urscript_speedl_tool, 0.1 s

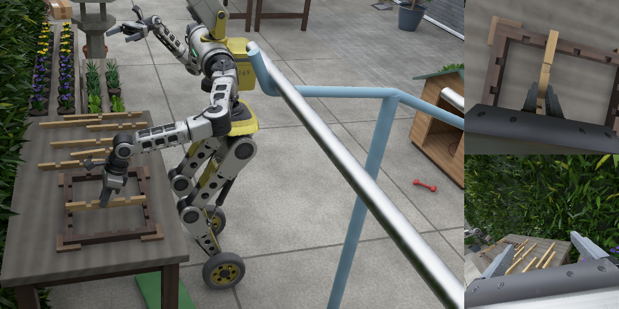R -426 746 2037, -60 7 -80, -79 6 60, 110. L -328 982 1218, -33 94 -9, -26 0 97, 15. Base. Camera 1047, 4 54 84, 100 -8 0

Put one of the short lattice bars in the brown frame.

speedl(in_tool([0.000, 0.000, 0.000, 0.00, 0.00, 0.00]), a=5) # right
rq_move(0) # right
speedl(in_tool([-0.019, -0.006, 0.049, 0.00, 0.00, 0.00]), a=5) # left
rq_move(254) # left
set_base([0.000, 0.000, 0.00])
